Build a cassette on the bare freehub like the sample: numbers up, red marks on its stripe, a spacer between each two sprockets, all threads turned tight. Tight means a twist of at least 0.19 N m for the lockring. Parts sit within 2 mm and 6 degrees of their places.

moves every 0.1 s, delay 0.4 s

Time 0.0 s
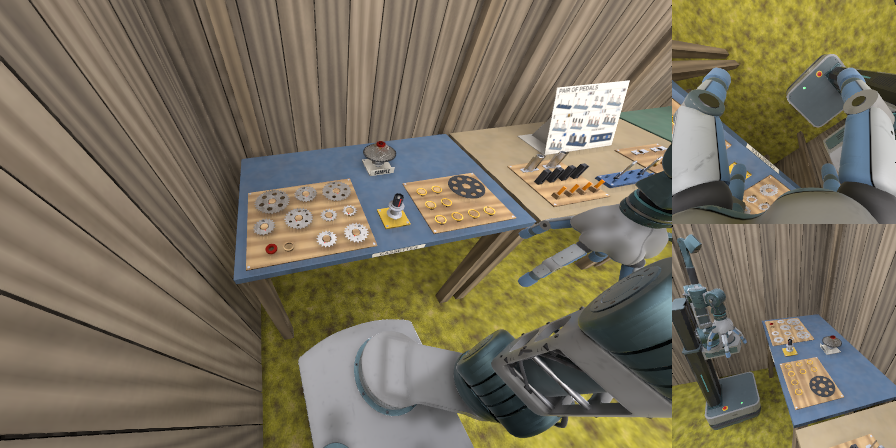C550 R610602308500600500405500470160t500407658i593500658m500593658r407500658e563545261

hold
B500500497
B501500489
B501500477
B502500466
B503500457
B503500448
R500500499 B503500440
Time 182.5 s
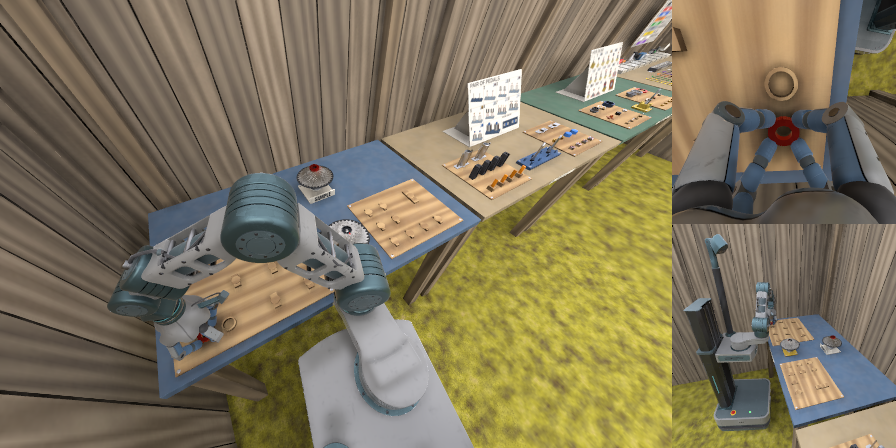C550 R408659292500600500468500405035t500472656i527500657m500526656r473500657e469557302

R532474524500492499500
R537478527500491500500
R540482529500491500500
R542485530500491499500
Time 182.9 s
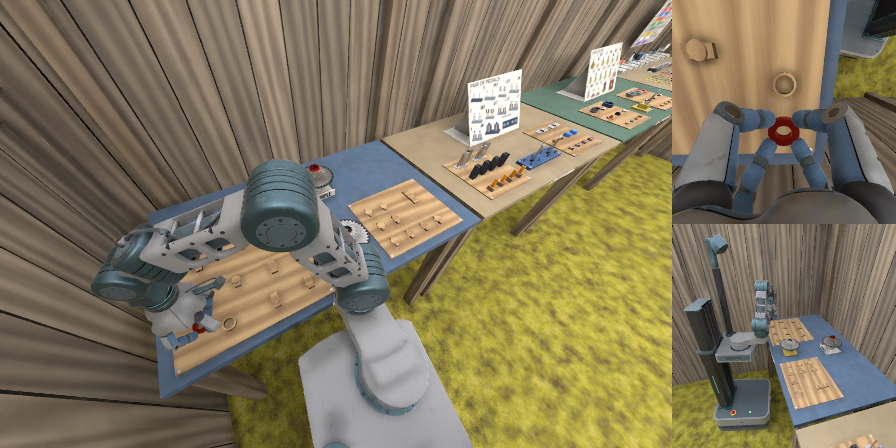C550 R412645295499600500472500404035t500472656i527500657m500526656r473500657e476553303

R541487530500491499500
R541488530500491499500
R542490531500491499500
R542491531500491500500
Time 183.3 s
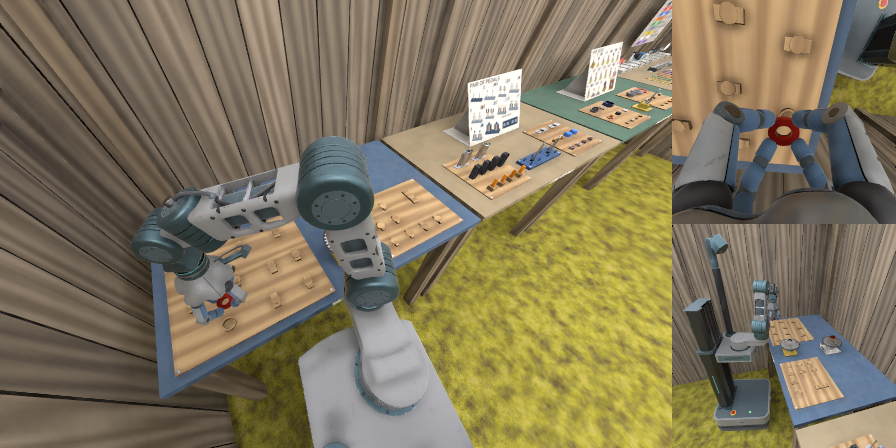C550 R428636307499600500485500401035t500472656i527500657m500526656r473500657e494548309

R542491531500492500500
R542492531501492499500
R542494531501491499500
R542495531500491499500i494499498r506499498
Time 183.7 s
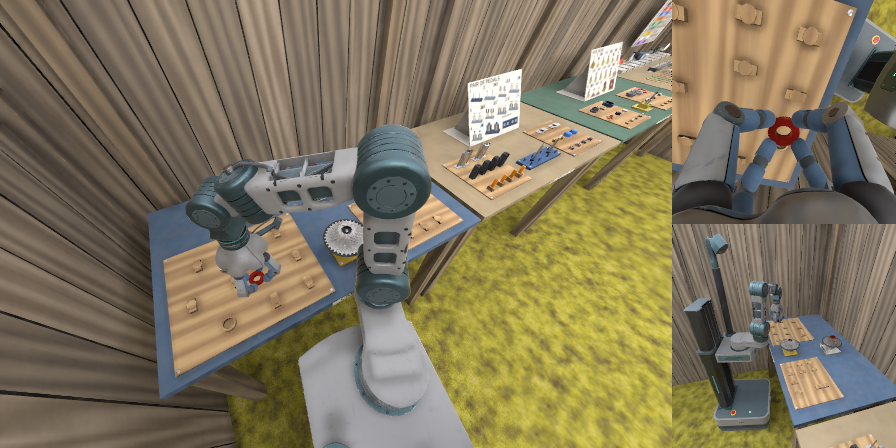C550 R446632320499600500499500400035t500472656i527500657m500526656r473500657e512546312

R543495531500491499500i494499498r506499498
R542496531500491500500i494499498r506499498
R542497531501491500500i494499498r506499498
R542499531501491499500i494498498r506498498
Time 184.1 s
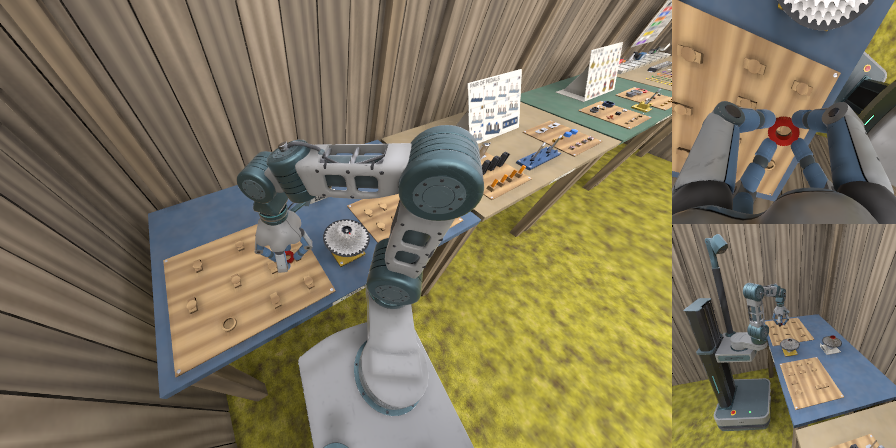C550 R464628334499600500512500401035t500472656i527500657m500526656r473500657e529545311

R542501531500491499500i494498498r506498498
R541503531500491499500i494498498r506498498
R537506527501492500500i494498498r506498498
R530509522501494500500i494498498r506498498
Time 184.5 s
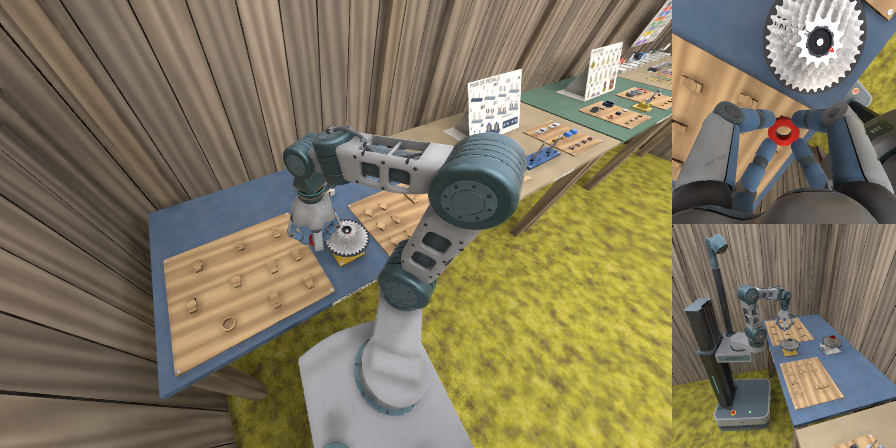C550 R482627347499600500526500403035t500472656i527500657m500526656r473500657e539546307

R519512514501496500500i494498498r506498498
R508512506501497499500i494498498m500497499r506498498
R502507501i494498498r506498498
R499502500500500500500i494498498r506498498
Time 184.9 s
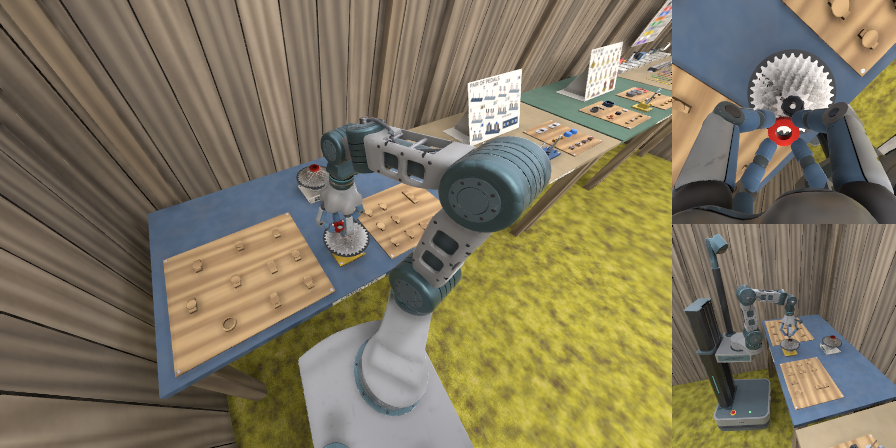C550 R499629359499600500537500407035t500472656i527500657m500526656r473500657e543545305

Ri494498498r506498498
Rt500503499i494498498r506498498
R500500500i494498498r506498498
R500502500i494498498r506498498
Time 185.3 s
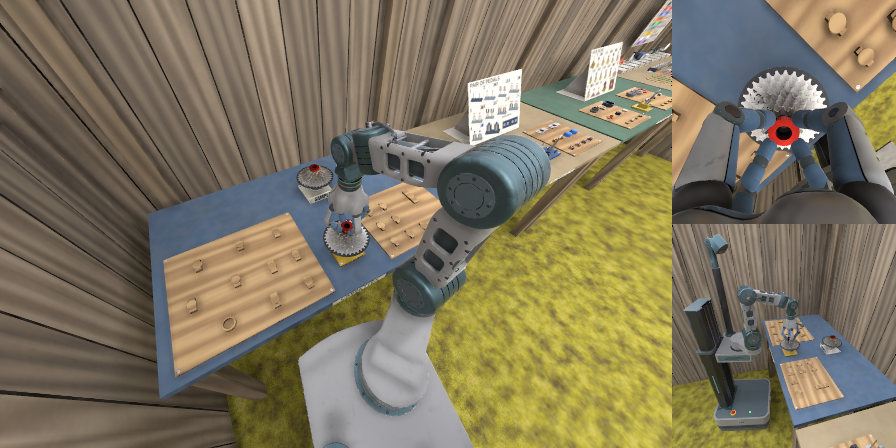C550 R503633362500600500541500409035t500472656i527500657m500527656r473500657e544545307

R500503500i494498498r506498498
R500504500i494498498r506498498
R500504500500504500500i494498498r506498498
R500502500500522500500i494498498r506498498
R500501500500542500500i494498498r506498498
